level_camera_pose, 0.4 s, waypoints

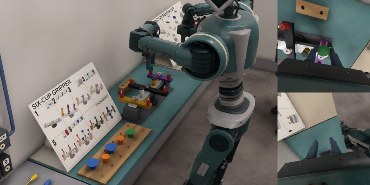R 260 855 1947, 1 100 0, 79 0 -61, 39. L 58 892 1800, 1 100 1, 47 -1 88, 40. Base. Camera 1027, 0 50 86, 100 0 0
R565714737501600500579500439039 L515723700501600501547499588040 B500500500

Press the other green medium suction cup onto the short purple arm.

R565714738 L515722700500600500547500588050
